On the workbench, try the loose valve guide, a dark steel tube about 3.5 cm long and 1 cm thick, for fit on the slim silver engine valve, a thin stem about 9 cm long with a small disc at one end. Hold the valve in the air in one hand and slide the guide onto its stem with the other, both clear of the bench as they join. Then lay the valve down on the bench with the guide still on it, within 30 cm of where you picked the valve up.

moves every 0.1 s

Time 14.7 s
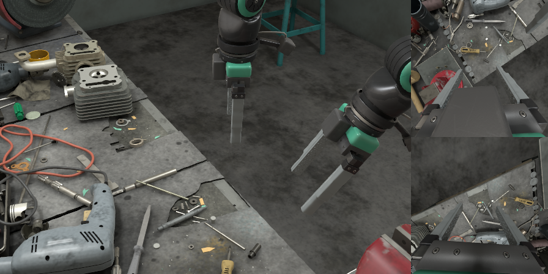C537 R515635440500600500506500400080e549530466 L540634397452588497494500600080e624553403

B546463586
B544464584
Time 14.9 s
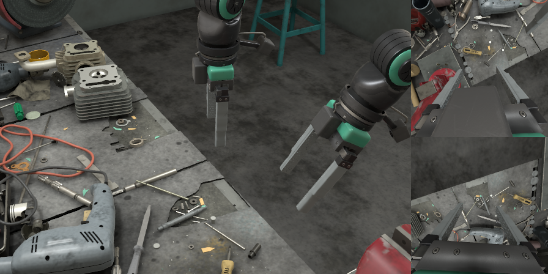C537 R506635437500600500519500402080e537530467 L537634398453588491481500598080e620553414

B543465582
B541466579
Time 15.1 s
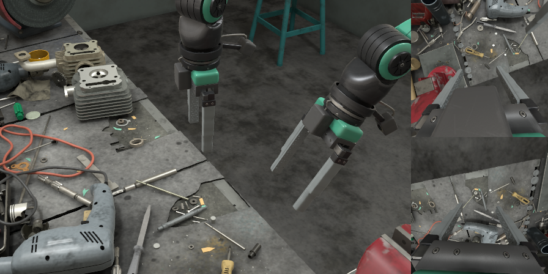C537 R500635433500600500530500405080e527530467 L535634398454588486470500595080e615553424

B540468575
B538469571
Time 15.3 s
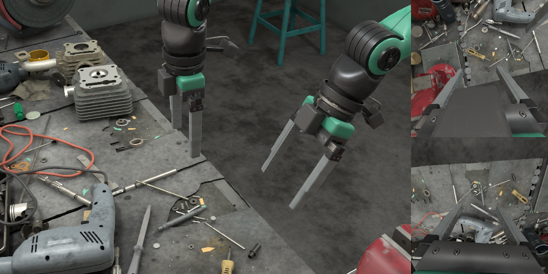C537 R493635429500600500541500409080e517530465 L532634398456588481459500591080e609553432

B535470567
B533472563
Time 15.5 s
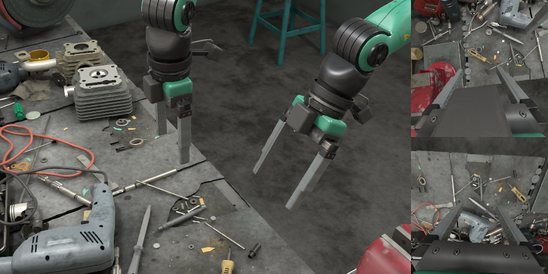C537 R488635424500600500550500413080e508530463 L530634397458588476450500587080e603553439

B530474558
B528477553
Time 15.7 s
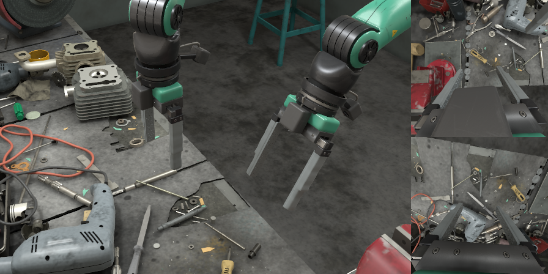C537 R484635420500600500557500418080e500530460 L528634397460588473443500582080e597553445

B524479548
B522481543
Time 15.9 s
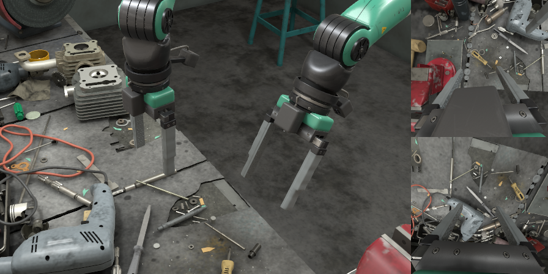C537 R481635416500600500563500422080e494530457 L527634396463588470437500578080e592553449

B519483537
B516486531
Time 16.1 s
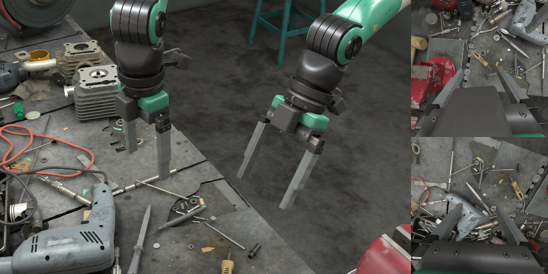C537 R479635413500600500567500426080e490530455 L526634396464588468433500574080e588553452

B512489524
B509492518
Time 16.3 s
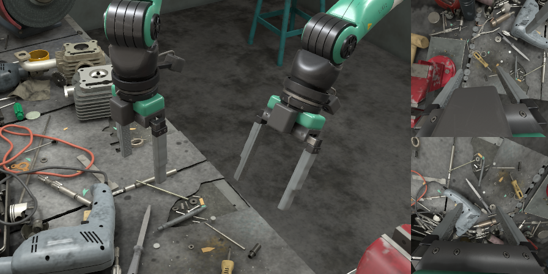C537 R478635411500600500570500428080e487530453 L525634395466588467430500572080e585553454

B506494512
hold
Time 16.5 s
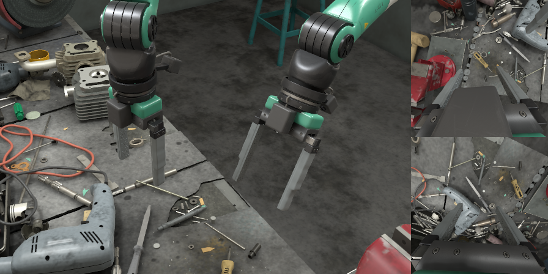C537 R477635410500600500571500430080e485530452 L525634395466588466429500570080e584553455

hold
hold
